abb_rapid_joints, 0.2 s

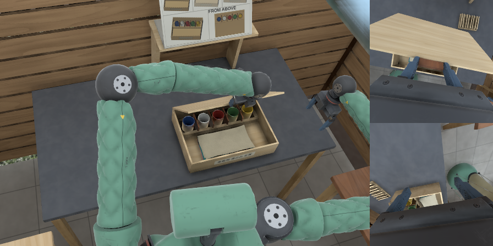R joints 97 107 -88 112 -77 97 -80, 453 -724 212, 1 21 -98, -100 5 0, 110. L joints 129 -8 -101 98 -74 73 -81, 550 -363 342, 36 -2 -93, -5 -100 0, 60. Torso joints 582. Base. Camera -148 207 1450, 50 -24 -83, -34 -94 7
T_ROB_R: MoveAbsJ [97.1,106.6,-87.9,111.9,-76.9,97.0,-80.0], vmax, fine, tool0;
T_ROB_R: g_MoveTo 110.0;
T_ROB_L: MoveAbsJ [128.9,-8.5,-101.4,97.6,-74.2,73.0,-80.5], vmax, fine, tool0;
T_ROB_L: g_MoveTo 59.8;
Set_torso [582.1];
Set_base [0.0,0.0,0.0];

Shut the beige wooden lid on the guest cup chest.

T_ROB_L: MoveAbsJ [129.0,-8.6,-101.3,97.6,-74.1,73.1,-80.5], vmax, fine, tool0;
T_ROB_L: g_MoveTo 53.9;
